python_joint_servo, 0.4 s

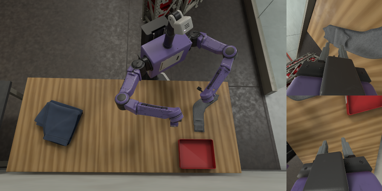R joints 109 56 89 100 -36 -117 29, 512 -237 1021, 8 11 -99, 82 -57 0, 46. L joints 111 22 61 96 -43 -121 108, 491 165 882, 1 53 -85, -1 -85 -53, 32. Torso joints 669. Base. Camera 590 -581 2274, -26 20 -94, 53 85 4
right.servo_j([1.910, 0.976, 1.553, 1.738, -0.628, -2.042, 0.514])
right.gripper.move(0.046)
left.servo_j([1.944, 0.383, 1.065, 1.682, -0.747, -2.109, 1.887])
left.gripper.move(0.032)
torso.move(0.669)
base.move(0.000, 0.000, 0.000)

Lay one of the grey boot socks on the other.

right.servo_j([1.911, 0.975, 1.553, 1.738, -0.626, -2.044, 0.515])
left.servo_j([1.891, 0.655, 1.178, 1.799, -0.870, -1.979, 1.728])
left.gripper.move(0.035)
